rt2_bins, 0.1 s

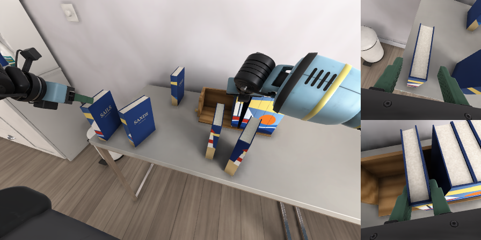R 722 -66 179, 71 -7 -70, 0 -100 9, 28. L 478 458 211, 72 5 -70, 6 -100 0, 59. Base. Head 17 42. Camera 211 25 464, 71 22 -67, 30 -96 0

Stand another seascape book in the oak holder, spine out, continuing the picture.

0 131 125 124 127 127 128 218 128 128 128 128 128 128 118 128 128 128 128 128
